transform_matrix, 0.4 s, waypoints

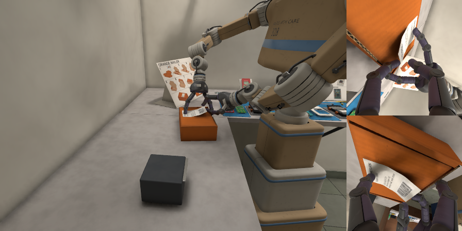R 374 -138 71, 6 42 -91, -96 -23 -17, 125, tips 0 -71 146, 0 71 146. L 347 -111 105, 58 -68 -44, 57 -4 82, 16, tips 0 16 146, 0 -16 146. Base. Camera 564 726 412, -7 -92 -38, -100 8 -1
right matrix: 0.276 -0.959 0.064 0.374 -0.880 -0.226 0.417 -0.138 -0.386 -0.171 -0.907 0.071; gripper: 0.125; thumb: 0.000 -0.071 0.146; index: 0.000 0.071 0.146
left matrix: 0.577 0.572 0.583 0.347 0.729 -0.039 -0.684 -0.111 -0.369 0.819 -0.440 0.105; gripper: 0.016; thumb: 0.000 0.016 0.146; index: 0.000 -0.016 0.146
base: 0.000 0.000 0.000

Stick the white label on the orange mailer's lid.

right matrix: 0.265 -0.964 0.029 0.370 -0.884 -0.231 0.406 -0.139 -0.385 -0.134 -0.913 0.066; gripper: 0.111; thumb: 0.000 -0.059 0.149; index: 0.000 0.070 0.147
left matrix: 0.577 0.572 0.583 0.338 0.729 -0.038 -0.683 -0.110 -0.369 0.819 -0.439 0.107; index: 0.000 -0.017 0.147
base: 0.000 0.000 0.001
